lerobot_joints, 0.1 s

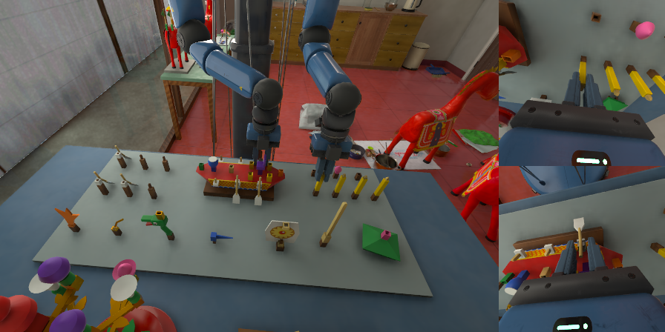R joints -48 5 80 0 -85 48, 338 69 82, 1 0 -100, 0 100 0, 25. L joints 7 -12 100 2 -76 -7, 405 249 98, 21 0 -98, 0 100 0, 12. Torso joints 841. Base. Camera 869 53 560, -72 -3 -69, -7 100 4
{"right_j1.pos": -48.0, "right_j2.pos": 5.3, "right_j3.pos": 80.2, "right_j4.pos": -0.4, "right_j5.pos": -85.3, "right_j6.pos": 47.9, "right_grip.pos": 26, "left_j1.pos": 6.9, "left_j2.pos": -11.6, "left_j3.pos": 100.1, "left_j4.pos": 1.6, "left_j5.pos": -76.4, "left_j6.pos": -6.8, "left_grip.pos": 13, "t1.pos": 840.9, "forward.pos": 0.0, "left.pos": 0.0, "turn_left.pos": 0.0}

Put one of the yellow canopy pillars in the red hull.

{"right_j1.pos": -48.0, "right_j2.pos": 5.1, "right_j3.pos": 81.0, "right_j4.pos": -0.4, "right_j5.pos": -86.0, "right_j6.pos": 47.9, "right_grip.pos": 26, "left_j1.pos": 6.9, "left_j2.pos": -11.8, "left_j3.pos": 102.2, "left_j4.pos": 1.6, "left_j5.pos": -78.4, "left_j6.pos": -6.8, "left_grip.pos": 8, "t1.pos": 840.9, "forward.pos": 0.1, "left.pos": 0.0, "turn_left.pos": 0.0}
